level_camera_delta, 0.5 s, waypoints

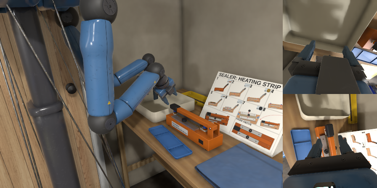R 119 377 960, 33 78 53, 72 -57 39, 54. L 24 434 1171, 0 100 0, 53 0 -85, 94. Base. Camera 1347, -3 34 94, 100 8 0

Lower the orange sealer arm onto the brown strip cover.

done
